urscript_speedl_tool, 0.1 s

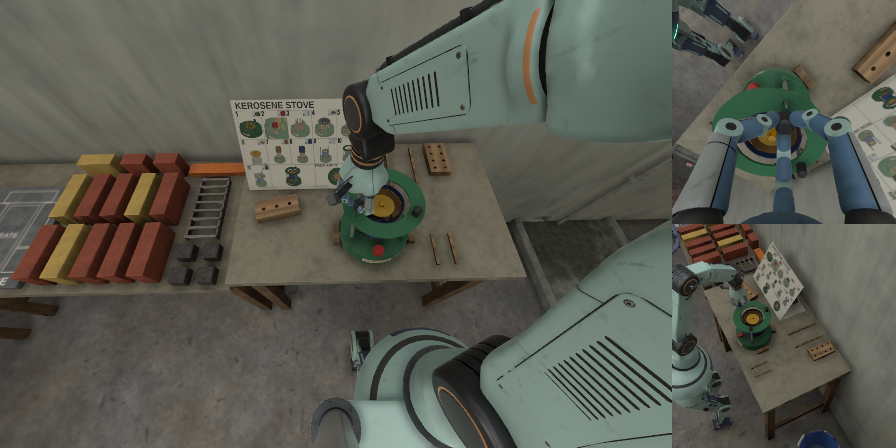R 53 475 305, -1 100 1, -32 -1 95, 16, tips 0 -15 146, 14 8 146, -15 8 146. Base. Head 0 62. Camera 747, 0 89 46, 100 0 0

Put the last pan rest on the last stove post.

speedl(in_tool([0.000, 0.000, 0.000, 0.00, 0.00, 0.00]), a=5)
rq_move(252)
set_thumb([0.000, 0.000, 0.000])
set_index([0.000, 0.000, 0.000])
set_middle([0.000, 0.000, 0.000])
set_base([0.000, 0.000, 0.00])
set_head([0.00, 0.00])
